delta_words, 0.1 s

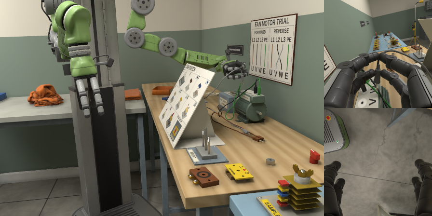R -216 186 779, 9 100 -4, 37 -7 -93, 126, tips 18 -74 147, 18 74 147, -18 74 147, -18 -74 147. L 346 155 1236, 14 6 -99, -97 23 -12, 0, tips 18 7 145, 18 -6 146, -18 -12 147, -18 12 147. Base. Camera 381, -1 24 97, 100 4 0

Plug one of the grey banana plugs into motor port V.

R right 0r500500500 L right 29 down 11 away 8 tipnear 4 ccw 11 tipleft 7 open 1t500497499i500504499m500506498r500494498 B500500500
